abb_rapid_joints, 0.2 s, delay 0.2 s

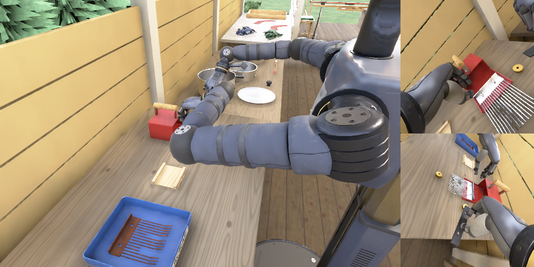R joints 68 64 -77 80 117 -68 -73, 529 -348 81, 0 0 -100, 20 98 0, 4, tips 15 33 124, 16 59 126, 7 45 63, -10 43 56, -22 42 51. L joints 70 1 -88 91 20 -84 80, 551 -127 100, 24 1 -97, -96 17 -23, 15, tips 15 -32 124, 21 -62 125, 4 -61 125, -13 -62 122, -28 -64 109. Torso joints 737. Base. Camera 157 630 628, 35 -74 -57, -91 -42 0
T_ROB_R: MoveAbsJ [68.4,64.2,-76.9,79.7,117.4,-67.9,-72.9], vmax, fine, tool0;
T_ROB_R: g_MoveTo 3.6;
T_ROB_R: Set_thumb [15.1,33.4,124.4];
T_ROB_R: Set_index [15.7,59.2,125.7];
T_ROB_R: Set_middle [6.6,44.9,62.7];
T_ROB_R: Set_ring [-10.0,42.9,55.5];
T_ROB_R: Set_little [-21.9,41.6,50.8];
T_ROB_L: MoveAbsJ [70.1,1.5,-88.1,90.6,20.1,-84.5,79.6], vmax, fine, tool0;
T_ROB_L: g_MoveTo 14.8;
T_ROB_L: Set_thumb [15.2,-31.9,124.3];
T_ROB_L: Set_index [21.4,-62.0,125.3];
T_ROB_L: Set_middle [3.6,-61.3,125.4];
T_ROB_L: Set_ring [-12.9,-61.6,121.6];
T_ROB_L: Set_little [-27.6,-64.1,109.4];
Set_torso [736.6];
Set_base [0.0,0.0,0.0];

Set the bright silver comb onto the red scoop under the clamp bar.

T_ROB_R: MoveAbsJ [68.7,62.0,-76.7,80.3,116.4,-68.4,-72.2], vmax, fine, tool0;
T_ROB_R: g_MoveTo 0.0;
T_ROB_R: Set_thumb [16.1,46.3,120.5];
T_ROB_R: Set_index [17.5,47.8,121.8];
T_ROB_R: Set_middle [6.5,44.3,63.4];
T_ROB_R: Set_ring [-10.1,42.7,55.6];
T_ROB_R: Set_little [-21.3,41.1,51.3];
T_ROB_L: MoveAbsJ [69.5,10.8,-89.6,98.2,13.8,-73.2,78.5], vmax, fine, tool0;
T_ROB_L: g_MoveTo 47.7;
T_ROB_L: Set_thumb [15.2,-14.9,124.3];
T_ROB_L: Set_index [21.4,-78.0,125.3];
T_ROB_L: Set_middle [3.6,-78.4,125.4];
T_ROB_L: Set_ring [-12.0,-75.3,121.7];
T_ROB_L: Set_little [-27.6,-78.1,109.4];
Set_base [-0.2,0.0,0.0];
